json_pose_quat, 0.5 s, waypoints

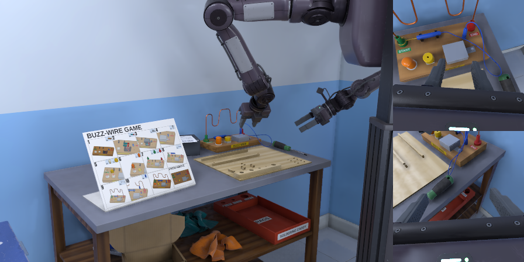R 447 186 88, 1 84 -54, 100 -1 0, 110. L 372 410 110, 66 23 -71, 32 -95 -1, 45. Base. Camera -1231 496 459, 97 8 -23, 8 -100 0
{"right": {"position": [0.447, 0.186, 0.088], "rotation": [0.336, -0.625, -0.618, -0.339], "gripper": 0.110}, "left": {"position": [0.372, 0.410, 0.110], "rotation": [0.066, -0.913, -0.148, -0.375], "gripper": 0.045}, "base": [0.000, 0.000, 0.000]}

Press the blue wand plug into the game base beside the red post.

{"right": {"position": [0.447, 0.185, 0.088], "rotation": [0.336, -0.625, -0.618, -0.338]}, "left": {"position": [0.360, 0.409, 0.112], "rotation": [0.064, -0.913, -0.147, -0.375]}}
